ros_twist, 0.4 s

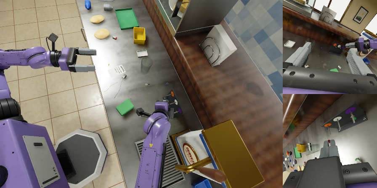R 684 -62 174, 66 33 -68, -26 -75 -61, 5. L 480 252 255, 89 -44 -7, -41 -87 28, 94. Base. Camera 427 -116 773, 28 23 -93, 85 -52 12

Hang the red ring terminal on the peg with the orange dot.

right_twist: {linear: {x: 0.015, y: -0.006, z: -0.004}, angular: {x: -0.05, y: -0.02, z: 0.06}}
right_gripper: {position: 0.000}
left_twist: {linear: {x: 0.000, y: 0.000, z: 0.000}, angular: {x: 0.00, y: 0.00, z: 0.00}}
left_gripper: {position: 0.094}
cmd_vel: {linear: {x: 0.000, y: 0.000}, angular: {z: 0.000}}
